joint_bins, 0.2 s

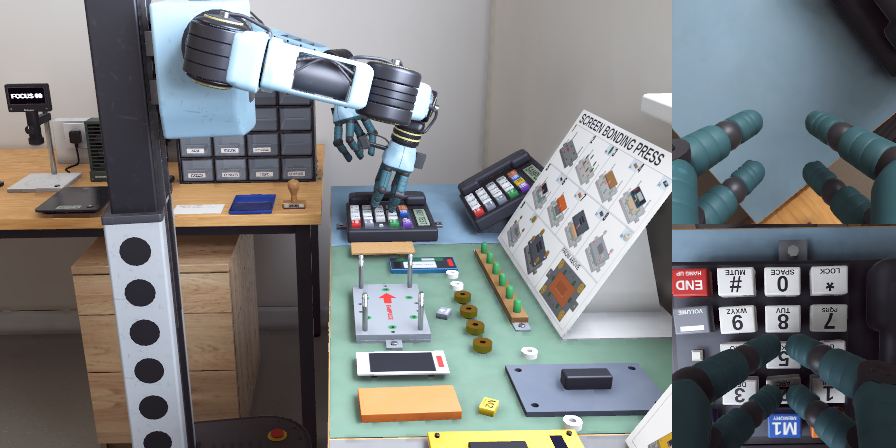R joints 75 7 -96 77 95 -83 -13, 387 46 59, -30 4 -95, 13 99 0, 2, tips 19 -9 131, 19 9 131, -19 9 131, -19 -9 131. L joints 98 92 -116 132 -100 59 -97, 374 287 111, 21 -23 -95, -74 -68 0, 25, tips 19 20 131, 19 -21 131, -19 -21 131, -19 20 131. Torso joints 715. Base. Camera 110 -1344 501, 12 94 -33, 99 -13 -2

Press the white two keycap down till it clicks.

130 145 129 149 127 127 132 5 128 128 128 128 128 128 128 128 129 128 128 128 128 129 128 130 127 129 129 56 128 128 128 128 128 128 128 128 128 128 128 128 128 128 128 128
